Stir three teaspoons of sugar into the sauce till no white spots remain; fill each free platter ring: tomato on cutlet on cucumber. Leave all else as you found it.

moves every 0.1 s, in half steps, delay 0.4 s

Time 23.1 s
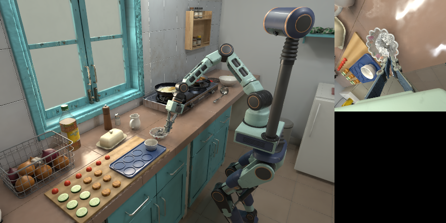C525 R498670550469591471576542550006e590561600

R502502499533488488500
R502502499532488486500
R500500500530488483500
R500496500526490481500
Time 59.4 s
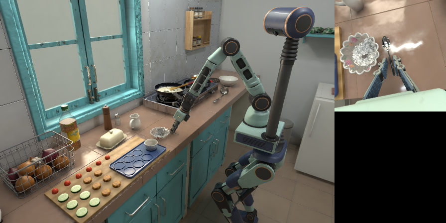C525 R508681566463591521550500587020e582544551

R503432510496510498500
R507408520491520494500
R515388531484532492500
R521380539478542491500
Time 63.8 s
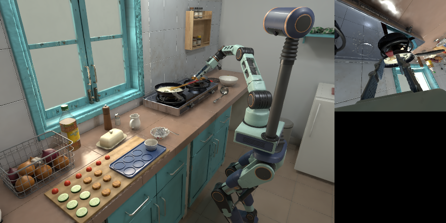C525 R563626698430571490514500401042e628567619

R478524497
R480520497
R488512497
hold
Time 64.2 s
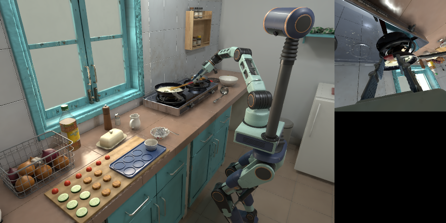C525 R556633697430571490514500401042e624568620

hold
R501500502500500500460
R501500502500500500460
R500500500500500500460
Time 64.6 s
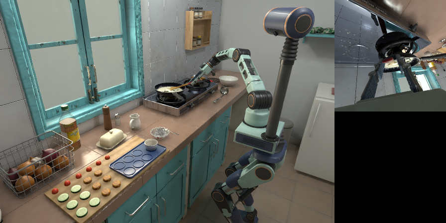C525 R552637696430571490514500401042e622569620

hold
hold
hold
hold
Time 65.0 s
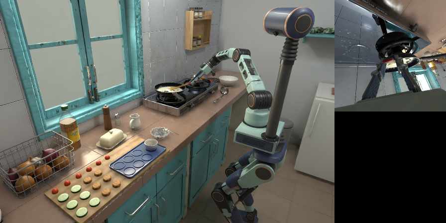C525 R552637696430571490514500401026e622569620

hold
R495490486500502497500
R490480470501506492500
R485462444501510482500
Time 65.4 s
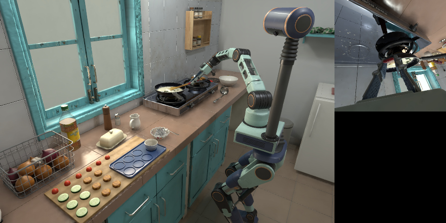C525 R552637696430571490514500401025e622569620

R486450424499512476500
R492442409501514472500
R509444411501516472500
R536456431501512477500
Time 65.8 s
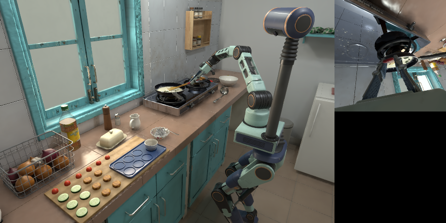C525 R551634692433574493510500401025e622564616

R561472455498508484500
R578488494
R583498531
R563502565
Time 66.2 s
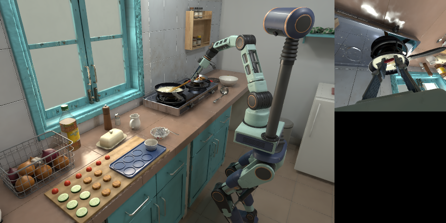C525 R551622673448586502499501400027e617544595

R534502582
R498504588
R466504582
R436500562
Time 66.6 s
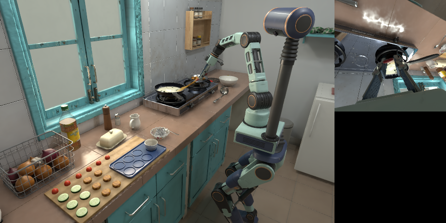C525 R567620674453588502496500400025e622540588

R419500535
R410498500
R413498467
R440498435
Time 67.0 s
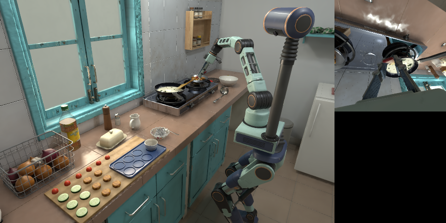C525 R565620692453588501497499400025e619552605

R468498417
R504496412
R535498419
R565500440
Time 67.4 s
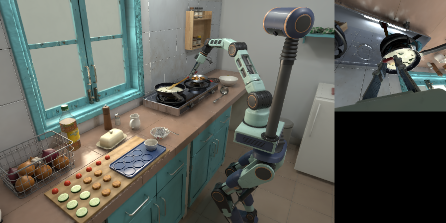C525 R546620690453588502496500400025e611557608

R582500466
R590500503
R583500535
R562502566
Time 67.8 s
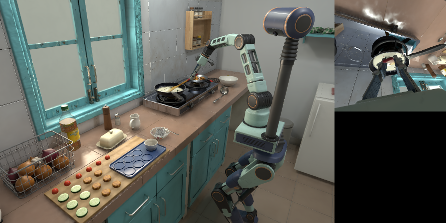C525 R549620672453588503496501400025e615543592

R533502585
R496502588
R464500582
R433500560
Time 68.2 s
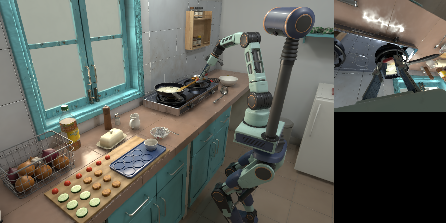C525 R567620674453588502496500400025e622540589

R415502533
R411498494
R417496462e463484473
R441496434e478456447
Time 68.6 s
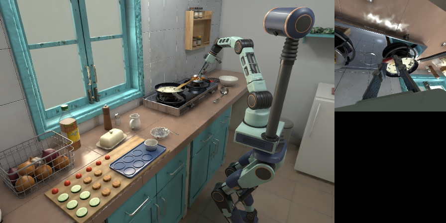C525 R564620693453588501497499400025e619552605

R469498418
R508498414
R539498419
R567498443
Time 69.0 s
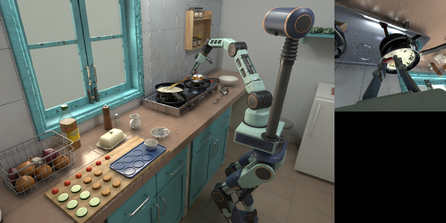C525 R545620687453588502496500400025e610553603

R583500468
R586502506
R581500535
R557500543
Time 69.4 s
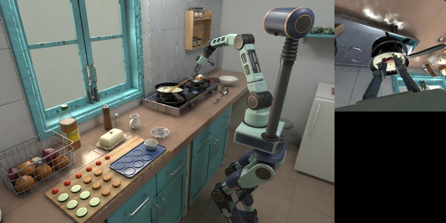C525 R550620671453588503496501400025e614543591

R532500536
R513500520
hold
hold
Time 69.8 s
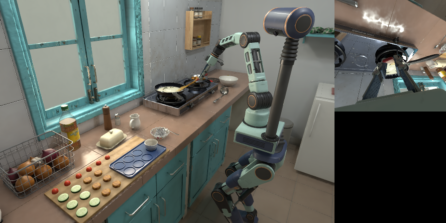C525 R568620674453588502496500400025e621540588

R500500500
hold
R501502504
R502500519
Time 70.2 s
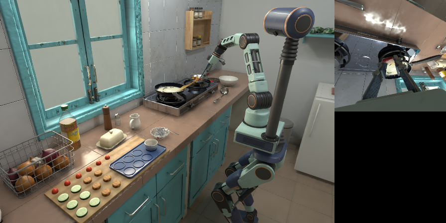C525 R570620678453588502496500400025e622542592

R500500540
R485500564
R465502573
R439502563
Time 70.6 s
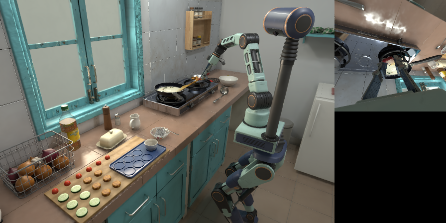C525 R570620678453588502497500400025e621542592

R421500538
R412498506
R417498472
R437498442
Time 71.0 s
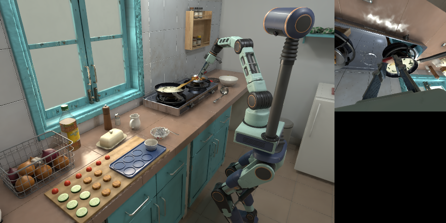C525 R565620692453589501497499400025e618551604

R462496421
R494496412
R525498417
R556500434
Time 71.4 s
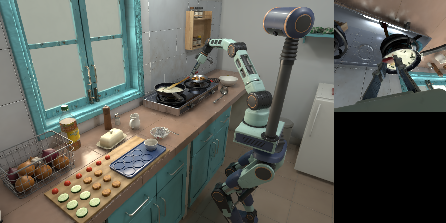C525 R547620690453588502496500400025e610557608

R576500458
R588500492
R585500524
R569502556
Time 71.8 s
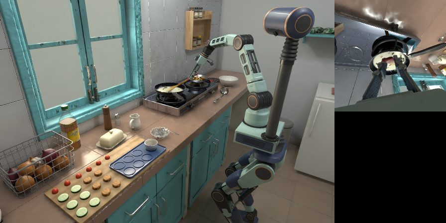C525 R548620673453588503496501400025e613544592

R544502577
R512502586
R480502584
R447500569
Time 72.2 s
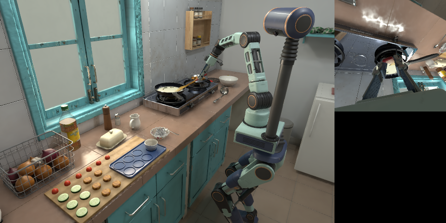C525 R566620673453588502496500400025e620540587

R423500544
R412498513
R412498483
R429498451e469472461
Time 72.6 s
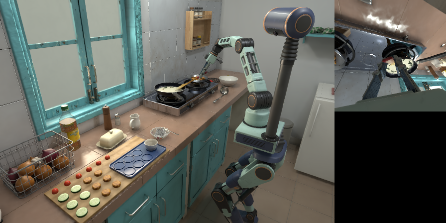C525 R566620691453588501497499400025e619550603

R454498427
R486496414
R517498412
R549498429
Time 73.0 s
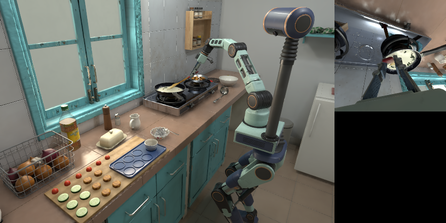C525 R548620691453588502496500400025e611558608

R572500449
R586500481
R585500514
R575502547
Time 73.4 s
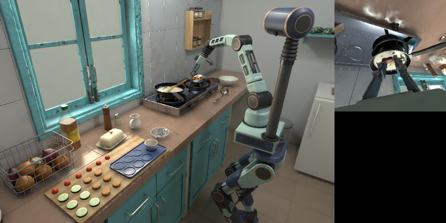C525 R549620672453588503496501400025e614542590

R552502571
R520502587
R487502587
R454502576
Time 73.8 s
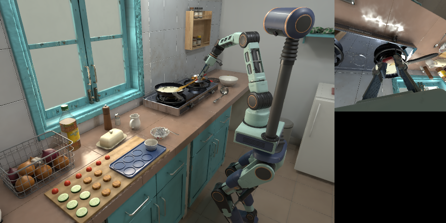C525 R565620672453588502496500400025e619539587

R436508558501498504500
R438526541502492516500
R453548527502488526500
R470558513499484533500
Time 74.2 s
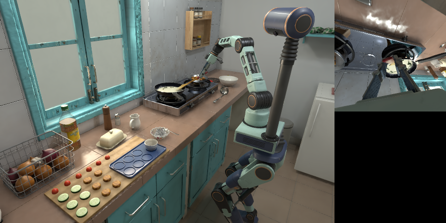C525 R567620690453589501497499400025e618549602

R477558499499484533500
R484550492500486527500
R490534490500490517500
R497516492500496507500
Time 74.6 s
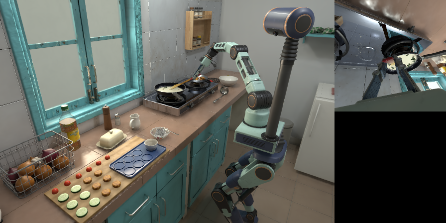C525 R555627698443582497504499400025e615562614

R500504497
hold
hold
hold
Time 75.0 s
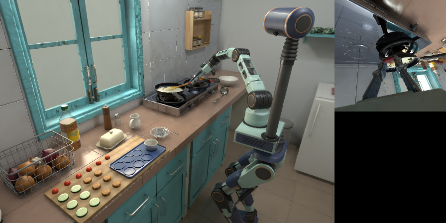C525 R552637696430571490514500401025e621568619

hold
hold
hold
hold
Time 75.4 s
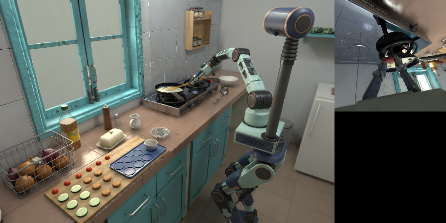C525 R552637696430571491513500401025e621568619

hold
hold
hold
hold
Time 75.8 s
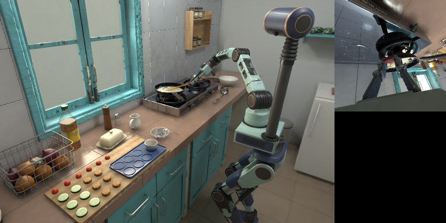C525 R552637696430571491513500401025e621568619

hold
hold
hold
hold
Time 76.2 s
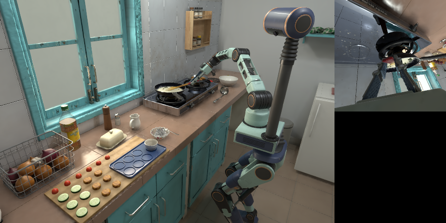C525 R552637696430571491513500401025e621568619

hold
hold
hold
hold
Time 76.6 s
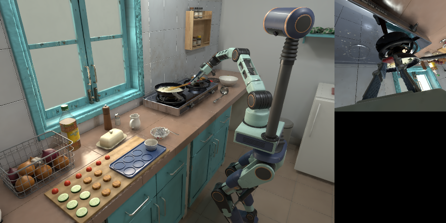C525 R552637696430571491513500401025e621568619

hold
hold
hold
hold
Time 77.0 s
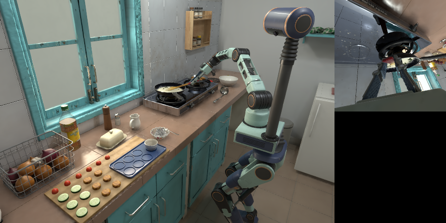C525 R552637696430571491513500401025e621568619

hold
hold
hold
hold
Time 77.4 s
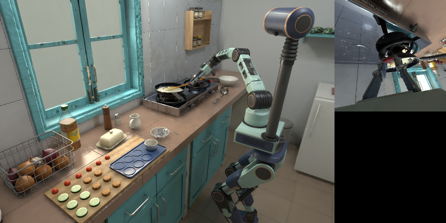C525 R552637696430571491513500401025e621568619

hold
hold
hold
hold
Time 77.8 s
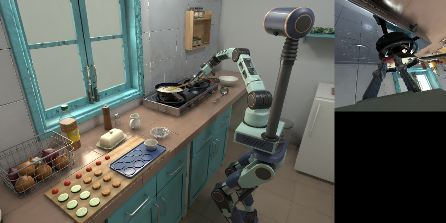C525 R552637696430571491513500401025e621568619

hold
hold
R500500500498500501520
hold
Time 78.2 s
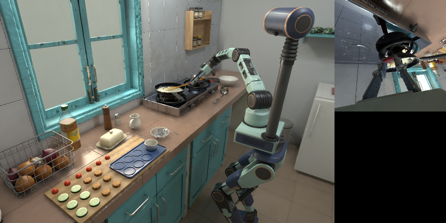C525 R552637696430571491513500401025e621568619

hold
hold
hold
hold
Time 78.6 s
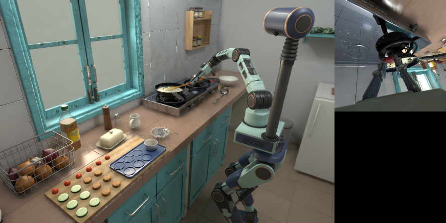C525 R552637696430571490513500401025e621568619

hold
hold
hold
R507494502
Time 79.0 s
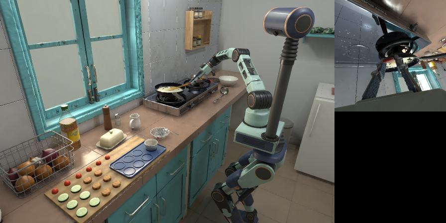C525 R552637696430571490513500401036e621568620

R517482502
R535464504
R552448506
R558442501502498499500
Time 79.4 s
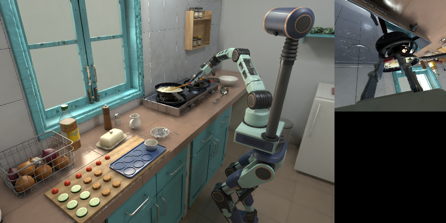C525 R552637696430570490514500401045e621568620

R556444488501498494540
R535456454502496486540
R509480411505494476540
R488498387506494471540
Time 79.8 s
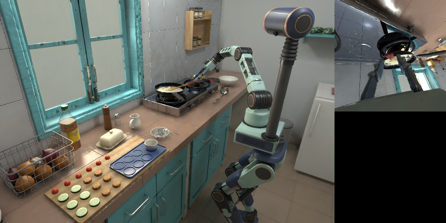C525 R561628697430571490514500401045e625566619

R482506379506492468540
R482508379507492465540
R483508380505492466540
R481506380506492468531
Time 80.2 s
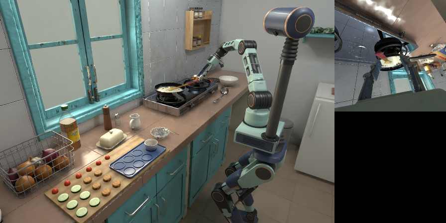C525 R567621684439579491516501401072e626554608

R481506380506492468500
R482504382505492466500
R482506382505492466500
R483506386505492469500
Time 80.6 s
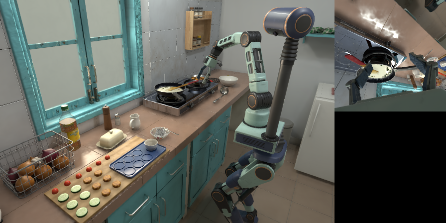C525 R563623657461592493522502402128e621538585

R483506390504494472500
R486504411502494476500
R491502442502496483500
R495502469500498490500
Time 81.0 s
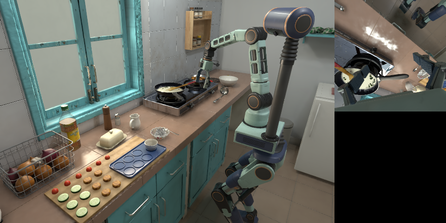C525 R559624631484599497528502404138e620532566

hold
hold
hold
hold
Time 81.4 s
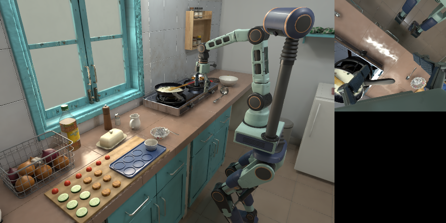C525 R557625614499600501531501405138e621530558

hold
B500501500
B500503500
B500505500
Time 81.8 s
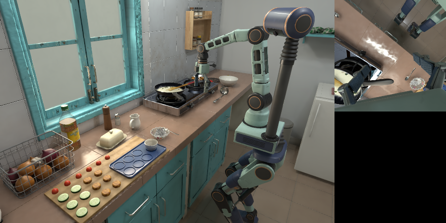C525 R557625614500600500531500405138e620530558

B500507500
B500510500
B500512500
B500513500
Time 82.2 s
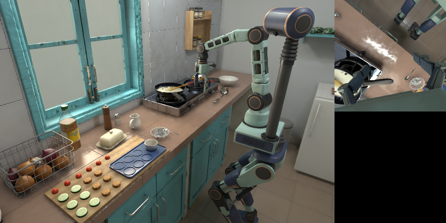C525 R557625613500600500531500405138e620530558

B500515500
B500518499
B500520499
B500521500
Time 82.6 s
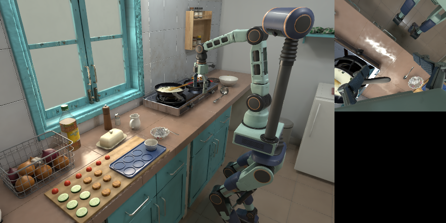C525 R554625609500600500531500405138e618530555

B500523500
B500525500
B500526500
B500528500
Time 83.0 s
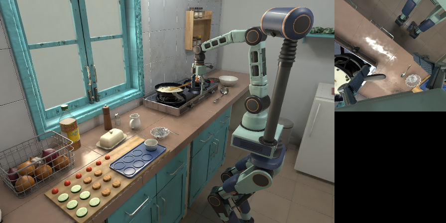C525 R550625603500600500531500405138e614530548

B500529499
B500531499
B500532500
B500534500
